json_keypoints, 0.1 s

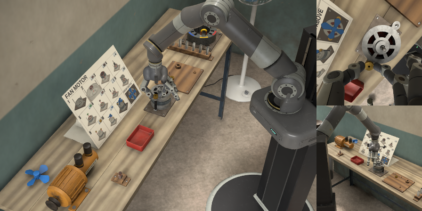R 404 -464 111, 0 1 -100, -93 37 0, 19, tips 0 -23 175, 30 99 175, 0 20 178, -30 101 174. Base. Camera 1038 910 1442, -31 -66 -68, -90 43 -1
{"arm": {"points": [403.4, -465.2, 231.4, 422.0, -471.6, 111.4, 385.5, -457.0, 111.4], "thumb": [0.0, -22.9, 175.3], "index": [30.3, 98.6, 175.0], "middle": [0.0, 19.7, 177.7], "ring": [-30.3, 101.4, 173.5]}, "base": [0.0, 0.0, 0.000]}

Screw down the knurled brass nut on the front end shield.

{"arm": {"points": [403.9, -464.6, 232.1, 413.8, -472.2, 112.1, 393.8, -457.2, 112.1], "thumb": [0.0, -19.9, 174.3], "index": [30.3, 99.6, 175.0], "middle": [0.0, 15.7, 176.7], "ring": [-30.3, 99.9, 173.9]}, "base": [-0.1, 0.0, 0.000]}
